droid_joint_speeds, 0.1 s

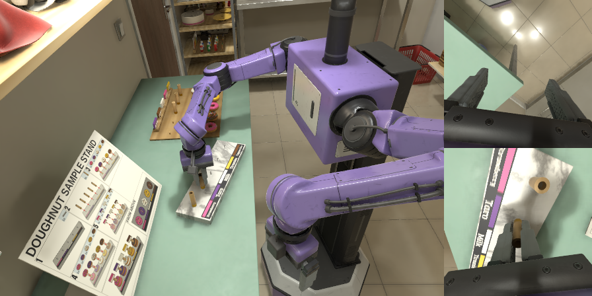R joints 80 8 97 81 -62 -114 -160, 487 50 68, 0 0 -100, 100 0 0, 15. L joints 32 125 146 127 89 90 -172, 334 440 171, 0 0 -100, -34 94 0, 94. Torso joints 772. Base. Camera 472 741 780, -7 -76 -65, -98 18 -10

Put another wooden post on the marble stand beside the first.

[0.00, 0.01, -0.02, 0.01, -0.01, 0.03, -0.01, 0.90, 0.00, 0.00, 0.02, -0.01, 0.01, 0.02, -0.01, 0.00, -0.006, 0.000, 0.000, 0.00]
